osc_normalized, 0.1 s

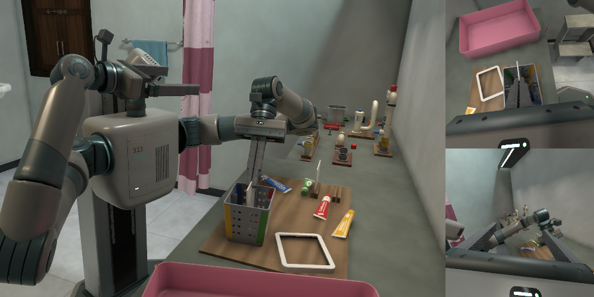R 346 -88 387, 13 99 -7, 96 -15 -23, 128. L 548 -27 150, 24 -52 -82, -91 -40 0, 2. Base. Camera 980 -692 486, -59 75 -30, 77 63 4

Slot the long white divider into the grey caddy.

[0.000, 0.000, 0.000, 0.000, 0.000, 0.000, -1.00, 0.000, 0.000, -0.059, 0.000, 0.000, 0.000, 1.00, 0.000, 0.000, 0.000]
